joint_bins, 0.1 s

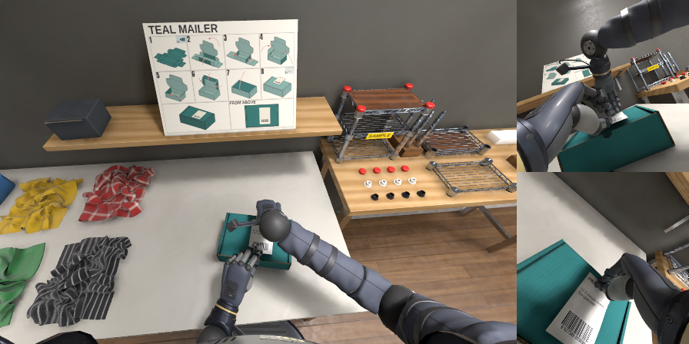R joints 17 15 -56 107 -7 -81 55, 443 -14 85, 1 1 -100, 100 7 1, 0, tips 13 49 121, 22 46 124, 3 50 124, -13 51 122, -28 53 109. L joints -40 -2 -19 101 163 -33 -167, 320 5 110, 76 -42 -49, -52 5 -85, 14, tips 16 -32 124, 24 -61 125, 6 -61 125, -10 -40 66, -21 -39 59. Torso joints 830. Base. Head 0 50. Camera 123 0 736, 64 0 -77, 0 -100 0

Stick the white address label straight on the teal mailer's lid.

126 129 128 137 127 121 128 1 127 128 128 128 128 128 128 128 128 128 128 128 128 128 128 128 136 131 134 124 130 143 37 128 128 128 128 128 128 128 128 128 128 128 128 128 128 128 128 128 128 128 128 128
